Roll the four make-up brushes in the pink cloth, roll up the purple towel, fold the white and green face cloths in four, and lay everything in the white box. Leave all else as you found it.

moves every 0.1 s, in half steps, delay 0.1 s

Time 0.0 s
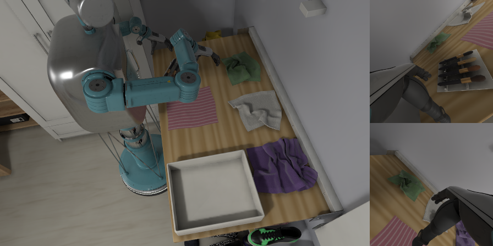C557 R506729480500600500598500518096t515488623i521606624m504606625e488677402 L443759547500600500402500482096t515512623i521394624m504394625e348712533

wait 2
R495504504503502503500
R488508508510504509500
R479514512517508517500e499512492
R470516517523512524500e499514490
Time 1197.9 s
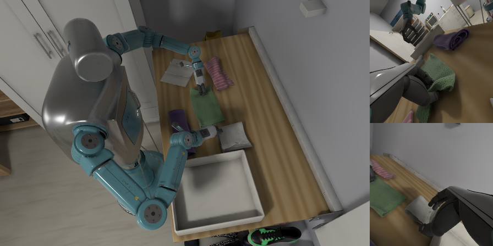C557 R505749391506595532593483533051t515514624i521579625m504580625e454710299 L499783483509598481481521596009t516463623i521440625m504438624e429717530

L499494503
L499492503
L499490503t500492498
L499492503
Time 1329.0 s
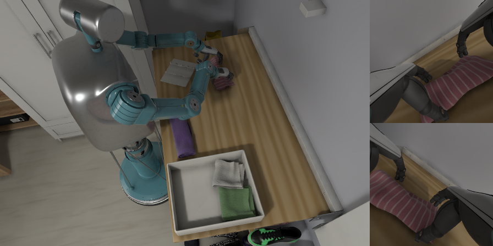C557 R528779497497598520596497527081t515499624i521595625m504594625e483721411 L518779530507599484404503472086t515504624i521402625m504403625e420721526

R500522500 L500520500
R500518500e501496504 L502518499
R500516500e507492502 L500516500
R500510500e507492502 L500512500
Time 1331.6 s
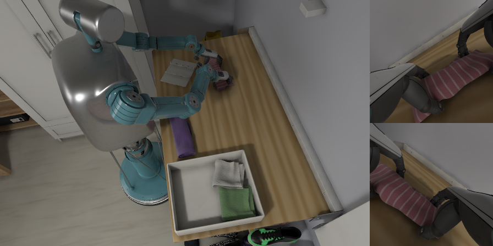C557 R528784497497598521596497527062t515511624i521586625m504589625e484720412 L518784530507598484404502472061t516488625i521414626m504410625e422721524

Rt500504500m500496500 L502502499t500506500i500497500m500500501
Rm500496500 Lt500508500i500496500
R500500500m500497500 Lt500508499m500499500
Ri500499500 L500502500t500505500m500498500
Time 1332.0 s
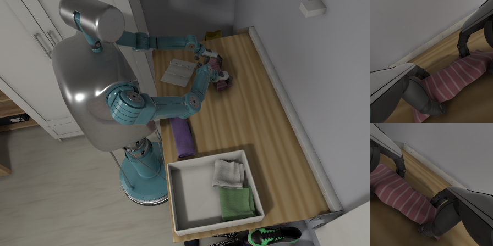C557 R528784497497598520596497527055t516514624i521583625m504585625e484720412 L519783530507598484404503472069t515495625i521410626m504411625e422721524

R500502500m500498500 Lt499500500i500501500m500501500
Rt500499500m500499500 L500500500t500495500i500501500
Rt500496500i500501500m500500501 Lt500490500i500504500m500503500
Rt500495500i500502500m500501501 Lt501486500i500507500m500505500
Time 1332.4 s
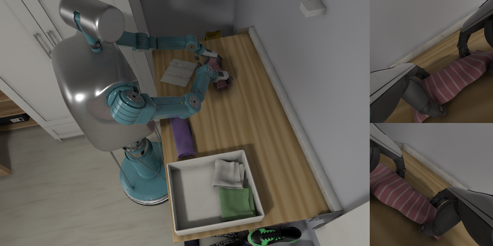C557 R528784497497598521596497527055t515514624i521583625m504584625e484720412 L519783530507598484404502472066t515492624i521411626m504411625e422721524

Rt500495500 Li500507500m500506500
Rm500502500 L503502501t500494500m500505500
Ri500501500 Li500503500m500505500
L500502500m500505500
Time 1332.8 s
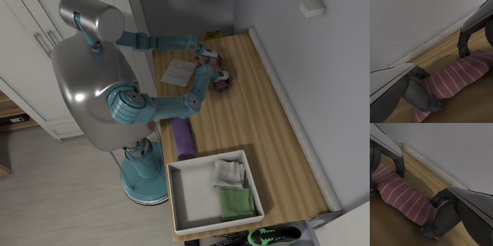C557 R528784497498598520596497527060t515509624i521584625m504584625e484720412 L519783530507598484404502472050t516483625i521418626m504417625e422721524

R500500500t500502500i500498500m500499500
Rt500506500i500497500 Lt500502500i500500499m500501500
Rt500511500i500494500m500497500 L500502500t500507500i500497500m500497500
Rt500514499i500492500m500495500 Lt500509500i500495500m500495500
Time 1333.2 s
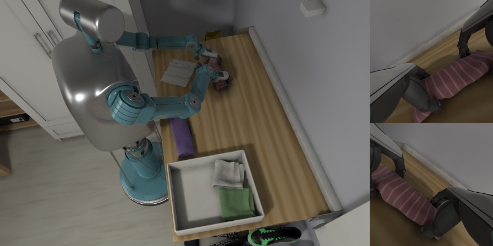C557 R528783497497598520596497527051t515516624i521581625m504583625e484720412 L519784530507598484404502472053t515486625i521417625m504419625e422721524

R501502502t500509499m500495500 Lt500508500m500494500
Rm500495500 Lt500506500
R500502500t500501500i500497499m500495500 Lt500505500m500496501
Rt500499500
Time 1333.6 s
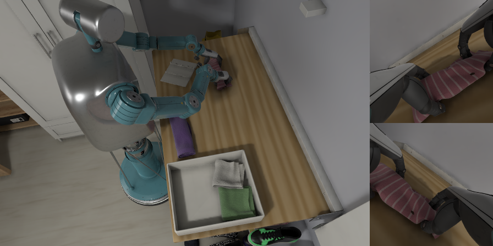C557 R528784497497598521596497527040t515522624i521576625m504578625e484720412 L519784530507598484404502472063t515493625i521414626m504414625e422721524

Ri500499500 Lt500499500i500502500m500501501
R500500500t500497500i500501500m500500501 Lt500494500i500503500m500501500
Rt500495501i500504501m500502501 L503502501t500489500i500506500m500503500
Rt500493500i500505500m500504500 Lt500486499i500508499m500505499
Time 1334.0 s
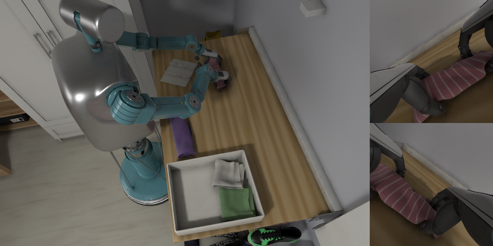C557 R528783497497598520596497527042t515519624i521576625m504576625e484720412 L519784530507598484404503472058t515489625i521417626m504415625e422721524

Rt500494500m500504500 Lt500488499i500507500m500506500
Rt500496500m500504500 Lt500497500i500503500
Rm500503500 Lt500503500i500500501
Li500501500m500503500
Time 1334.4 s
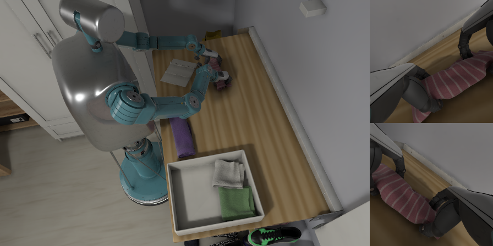C557 R528783497497598520596497527052t515514624i521580625m504580625e484720412 L519783530507598484404502472048t515483624i521421626m505419625e422721524

Rt500502500i500498500m500498500 Lt500502500
Rt500505500m500499500 Lt500501500i500500499m500501500
R500502500t500502500m500499500 Lt500502500i500498500m500499500
Rt500503500i500498500 Lt500503500i500497500m500498500
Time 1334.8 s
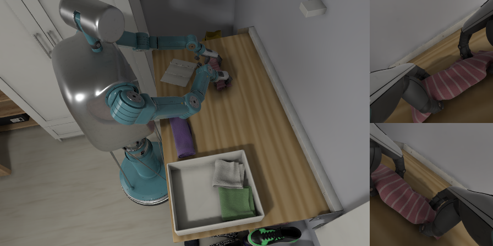C557 R528784497497598521596497527048t515516624i521578625m504580625e484720412 L519784530507598484404502472050t515485624i521421625m505420625e422721524

Rt500506500i500496500m500498500 L500502500
Rt501509499i500494500m500496500 Lm499498501
Rt501510499i500493500m500495500 Lt500499500m499499501
Rt501510498i500493499m500494499 Lt500495500i500503500m500501501
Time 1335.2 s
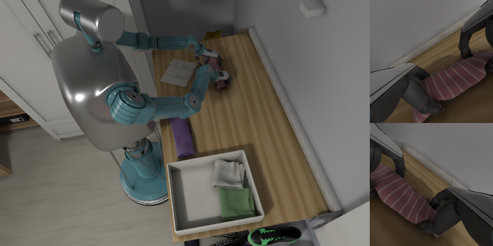C557 R528784497497598521596497527034t516525624i521572625m504576625e484720412 L519783530507598484404502472053t515487624i521419625m504420625e422721524

Rt500505499i500495499m500496500 Lt501490500i500506500m500502500
Rt500502500m500497500 Lt501488499i500508500m500503500
Rt500499501i500499500 Lt500492499i500506499m500504499
R500500500t500498501 Lt500494499i500504499
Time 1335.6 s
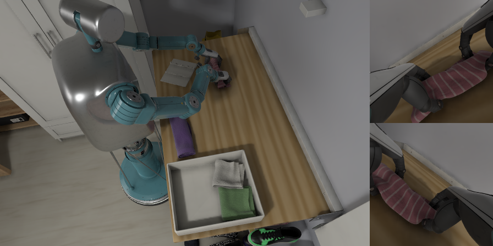C557 R528784497497598520596497527029t516527623i521570625m504573624e484720412 L519783530507598484404503472046t515483624i521422626m504421625e422721524

Lt500496500m500503500
Lt500497500i500502500
Rt500499500 Lt500497500m500502500
Ri500500501 L500502500t500498499i500501500
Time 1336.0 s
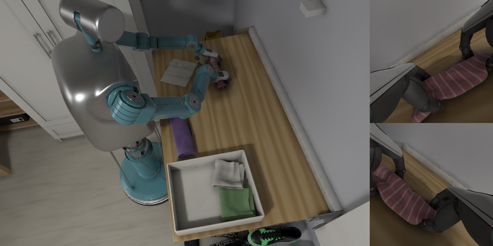C557 R528784497497598520596497527030t516526624i521570625m504572625e484720412 L519783530507598484404503472047t515484625i521422625m504421625e422721524

Rt500499500 Lt501494499i500503500m500503500
Rt500498500i500501500 L502502499t501489498i500506499m500504499
Ri500501500m500499501 Lt501486498i499508499m500505499
R501502502t500498501
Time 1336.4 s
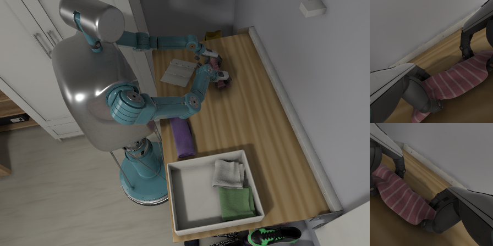C557 R528784497497598520596497527033t515524624i521570625m504572625e484720412 L519784530507598484404502472043t515482624i521424625m504422625e423721524

Rt500500501m500501500 L501500502t501487498i500508499m500505499
R500502500t500505499i500496499m499500500 L503500501t500493499i500506499m500505500
Rt501511498i500493499m500498500 Lt500495499i500505499
Rt501509498 Lt499500500i500502500m500502500
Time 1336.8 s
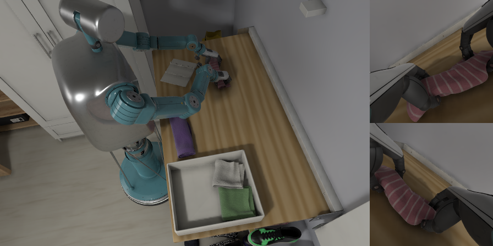C557 R528784497497598521596497527029t515526624i521568625m504571625e484720412 L520783530507598484404502472029t516473623i521430624m504428624e423720524

Rt501508498i500494499m500497500 Lt500497500i500503500m500503500
Rt500508498i500494498m500497499 L503502501t500498500m500502500
Ri500494499 Lt500498500i500502500
R500500500m500498500 Lt500496500i500502500m500502500
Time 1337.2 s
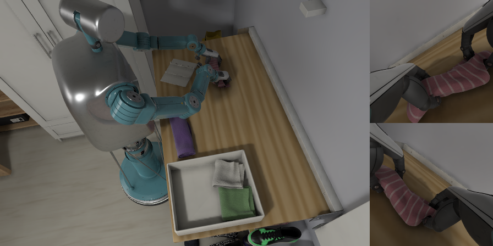C557 R528784497497598520596497527018t516533622i521565624m504568624e484720412 L520784530507598484404502472029t515474624i521431625m504429625e423720524

Lt500495499i500503500m500503500
R500502500t500503500i499496499 Lt500493499i500504500
R500502500t500501500i499497499 Lt501491498i500505499m500504499
Rt500499501i500498500 Lt501490498i500506499m500505499
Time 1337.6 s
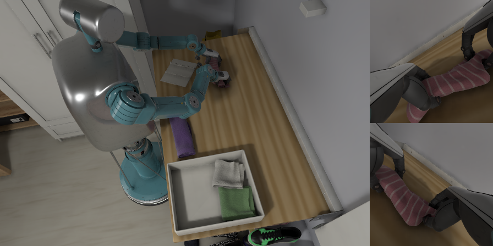C557 R528784497497598521596497527017t516533623i521564625m504567624e484720412 L520783530507598484404502472029t515474624i521431625m504429625e423720524

Lt501488497i500507498
Rt500499501i500499500
Rm500500501 L498504501
Rt500499500
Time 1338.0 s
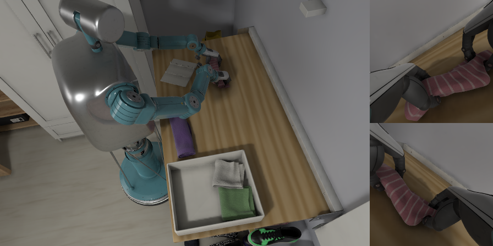C557 R528784497497598521596497527020t515531624i521565625m504567624e484720412 L520783530507598484404503472026t515472623i521432625m504430625e424720524

Lt501490498i499507499
hold
hold
Lm500505499
Lt501489498
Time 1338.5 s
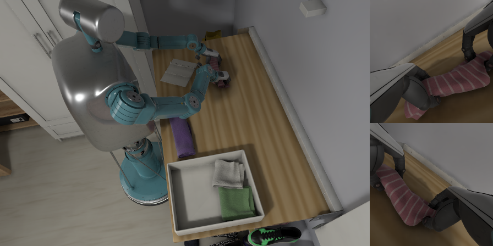C557 R528783497498598520596497527020t515530624i521565625m504567625e484720412 L520783530507598484404503472027t515472624i521432625m504430625e423720524

Li500508498
hold
Lm500506498
hold
R501498502 L498504501
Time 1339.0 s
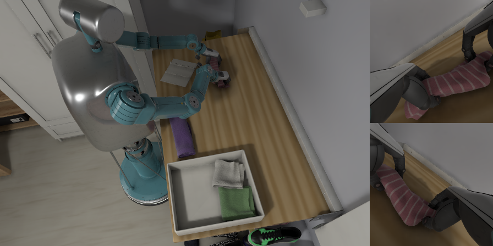C557 R528783497498598520596497527020t515530624i521565625m504567625e484720412 L520783530507598484404503472026t515473624i521432625m504430625e423720524

R500494500 L498500501m500505499
R500490500 L498496501
R500488500 L497492499t501494499i500503500m500503500
R503488501 L500488500t501496499
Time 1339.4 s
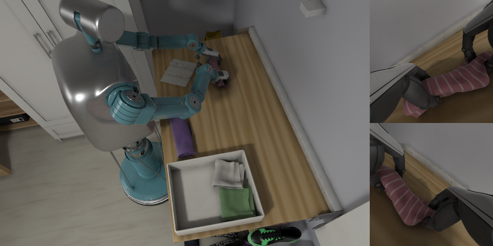C557 R527782497497598521596497527020t515530624i521564625m504567625e484720411 L520782530507598484404502472024t515471624i521434625m504431625e423720525

R503486501 L500488500t500496499
R500486500 L502486499t500495499i500504499m500503499
R500488500 L500486500t500497500i500502500
R500492500 L500488500m500502500
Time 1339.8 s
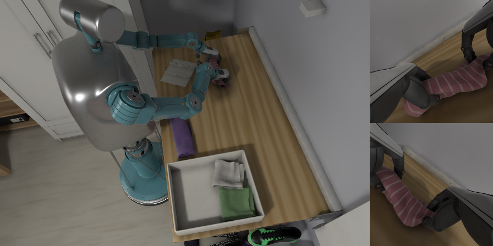C557 R528779497497598520596497527020t515530624i521564625m504567625e485719411 L520779530507598484404502472019t515469623i521436625m504433625e422720525

hold
Lt500497499i500503499m500502500
Lt500496499m500503499
hold
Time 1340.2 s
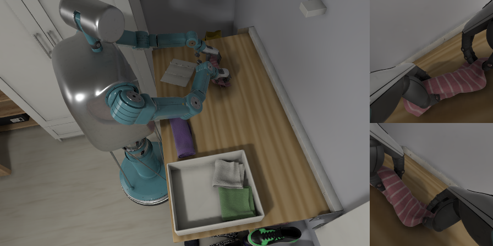C557 R528779497497598520596497527020t515530624i521564625m504567625e485719411 L520778530507598484404502472018t515469624i521436625m504435625e422720526

hold
hold
Lm500502500
hold
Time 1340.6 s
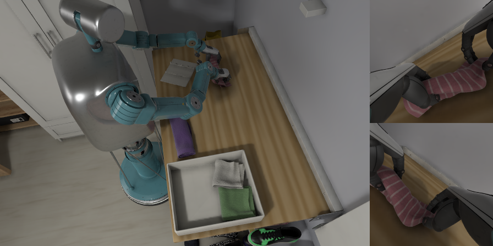C557 R528779497497598520596497527020t515530624i521564625m504567625e485719411 L520778530507598484404502472018t515469624i521436625m504435625e422720526

hold
hold
hold
hold
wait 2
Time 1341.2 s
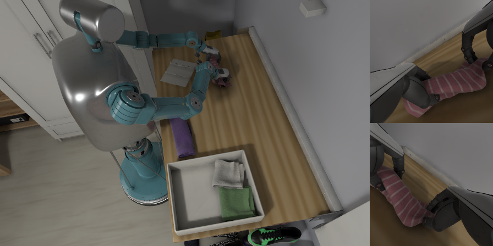C557 R528779497497598520596497527020t515530624i521564625m504567625e485719411 L520778530507598484404502472018t515469624i521436625m504435625e422720526

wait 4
Rt500499500
R501498497i500501501
R501498496t500492501i500507501m500505500
R500498494t500496500i500504500m500502500
R500498494t500491500i500509500m500506500
